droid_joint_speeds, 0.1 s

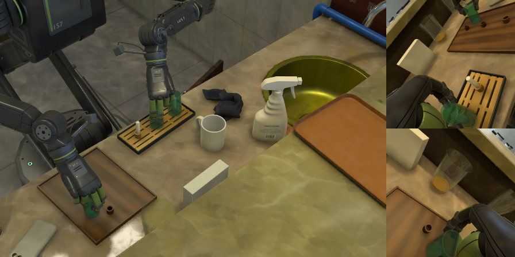R joints 101 54 -110 85 -106 49 -139, 605 -332 70, -1 0 -100, 100 -2 -1, 36, tips 15 17 124, 24 67 125, 7 68 125, -10 42 56, -22 42 51. L joints 79 29 -81 109 55 -71 46, 479 7 72, 1 3 -100, -82 57 1, 32, tips 16 -22 124, 24 -69 125, 6 -70 125, -10 -43 56, -22 -42 51. Torso joints 258. Base. Camera 1336 -747 1153, -48 51 -71, 71 70 2

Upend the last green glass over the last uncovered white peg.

[0.08, 0.01, 0.04, 0.01, 0.07, 0.10, -0.06, 0.78, 0.000, 0.000, 0.000, 0.000, 0.000, 0.000, 0.000, 0.000, 0.000, 0.000, 0.000, 0.000, 0.000, 0.000, 0.000, -0.02, 0.03, -0.01, 0.01, -0.01, 0.02, -0.01, 0.82, -0.010, 0.100, 0.020, 0.010, -0.050, 0.000, 0.000, -0.050, 0.010, 0.000, 0.000, 0.000, 0.000, 0.000, 0.000, 0.000, 0.000, 0.000, 0.00]
